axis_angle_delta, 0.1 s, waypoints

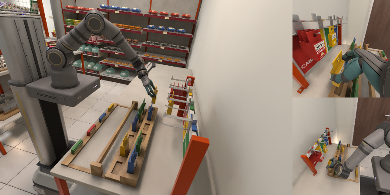R 573 90 950, 70 0 -71, 0 -100 0, 45, tips 13 10 104, 18 68 105, 3 67 105. Base. Camera 650 -632 1313, -15 86 -48, 97 23 11

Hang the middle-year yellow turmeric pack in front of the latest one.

position: 1.1 -3.6 5.0; rotation: 0.08 0.48 -0.87 0.7; gripper: 3.1; thumb: 0.0 1.0 -0.1; index: 0.0 -0.5 0.0; middle: 0.0 -0.6 -0.1
base: 0.0 0.0 0.0
